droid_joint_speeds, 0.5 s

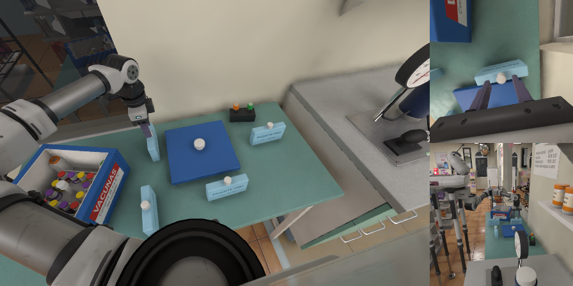R joints -62 102 93 103 79 84 48, 735 86 113, 0 0 -100, 100 2 0, 46. Torso joints 613. Base. Head -16 52. Camera 242 -21 598, 60 -17 -79, -27 -96 0

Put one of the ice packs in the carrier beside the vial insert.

[0.00, -0.04, 0.05, 0.01, 0.05, -0.04, -0.01, 0.92, 0.000, 0.000, 0.000, 0.000, 0.00, 0.00]
